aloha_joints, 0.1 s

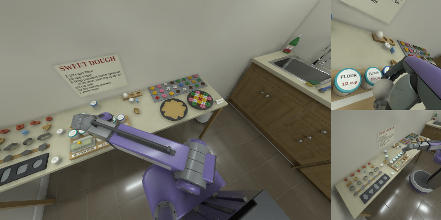R joints -43 89 97 -37 -89 93, 561 319 125, 1 0 -100, 66 -76 1, 38, tips 15 17 122, 24 70 123, 6 70 123, -8 29 64, -17 31 57. Torso joints 700. Base. Camera 21 139 811, 53 -27 -80, -45 -89 0
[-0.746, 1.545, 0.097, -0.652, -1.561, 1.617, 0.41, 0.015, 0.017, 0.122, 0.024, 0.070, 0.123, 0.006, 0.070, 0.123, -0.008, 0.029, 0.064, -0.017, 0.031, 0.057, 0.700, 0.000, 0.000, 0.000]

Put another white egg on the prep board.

[-0.826, 1.510, 0.094, -0.641, -1.584, 1.700, 0.25, 0.015, 0.028, 0.120, 0.023, 0.065, 0.122, 0.006, 0.065, 0.121, -0.008, 0.028, 0.064, -0.017, 0.031, 0.057, 0.700, 0.000, 0.000, 0.000]
